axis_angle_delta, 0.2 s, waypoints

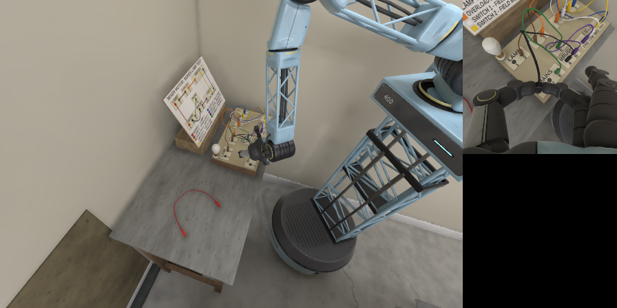R 525 -228 966, 5 -62 -79, -99 -11 2, 6, tips 0 -18 157, 30 94 176, 0 12 160, -30 95 176. Base. Camera 820 333 1732, -20 -58 -79, -96 26 6

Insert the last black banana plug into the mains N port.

position: -2.3 -2.1 -2.1; rotation: -0.94 -0.12 0.30 13.2; gripper: 0.0; thumb: 0.0 0.8 -0.4; index: 0.0 0.0 0.0; middle: 0.0 -1.4 -0.8; ring: 0.0 0.0 0.0
base: 0.0 0.0 0.0
